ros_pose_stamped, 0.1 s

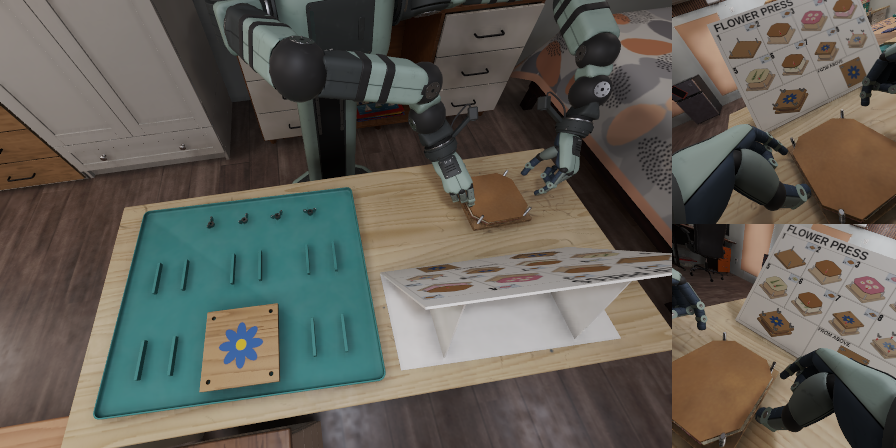R 470 197 62, 2 46 -89, 100 -7 -2, 30, tips 13 10 105, 12 69 106, 5 37 62, -9 34 55. L 481 359 60, -4 -48 -88, -100 7 1, 29, tips 12 -10 104, 12 -69 105, 5 -36 62, -9 -34 55. Base. Camera 806 -166 619, -51 9 -85, 24 97 -4
right_pose: {position: {x: 0.4701, y: 0.1967, z: 0.0623}, orientation: {x: -0.713, y: -0.660, z: -0.167, w: 0.166}}
right_gripper: {position: 0.0300}
right_thumb: {thumb_x: 0.0134, thumb_y: 0.0102, thumb_z: 0.1049}
right_index: {index_x: 0.0124, index_y: 0.0688, index_z: 0.1055}
right_middle: {middle_x: 0.0053, middle_y: 0.0368, middle_z: 0.0619}
right_ring: {ring_x: -0.0088, ring_y: 0.0337, ring_z: 0.0552}
left_pose: {position: {x: 0.4806, y: 0.3594, z: 0.0599}, orientation: {x: 0.662, y: -0.707, z: 0.168, w: 0.185}}
left_gripper: {position: 0.0295}
left_thumb: {thumb_x: 0.0124, thumb_y: -0.0105, thumb_z: 0.1040}
left_index: {index_x: 0.0124, index_y: -0.0689, index_z: 0.1052}
left_middle: {middle_x: 0.0053, middle_y: -0.0361, middle_z: 0.0619}
left_ring: {ring_x: -0.0087, ring_y: -0.0339, ring_z: 0.0550}
base: {forward: 0.0000, left: 0.0000, turn_left: 0.000}

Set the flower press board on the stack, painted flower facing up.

right_pose: {position: {x: 0.4711, y: 0.1965, z: 0.0714}, orientation: {x: -0.714, y: -0.660, z: -0.166, w: 0.166}}
right_gripper: {position: 0.0296}
right_thumb: {thumb_x: 0.0135, thumb_y: 0.0104, thumb_z: 0.1050}
right_index: {index_x: 0.0124, index_y: 0.0687, index_z: 0.1056}
right_middle: {middle_x: 0.0053, middle_y: 0.0368, middle_z: 0.0618}
right_ring: {ring_x: -0.0088, ring_y: 0.0337, ring_z: 0.0553}
left_pose: {position: {x: 0.4807, y: 0.3598, z: 0.0687}, orientation: {x: 0.662, y: -0.707, z: 0.167, w: 0.186}}
left_gripper: {position: 0.0293}
left_thumb: {thumb_x: 0.0126, thumb_y: -0.0105, thumb_z: 0.1040}
left_index: {index_x: 0.0125, index_y: -0.0693, index_z: 0.1052}
left_middle: {middle_x: 0.0053, middle_y: -0.0362, middle_z: 0.0621}
left_ring: {ring_x: -0.0087, ring_y: -0.0339, ring_z: 0.0547}
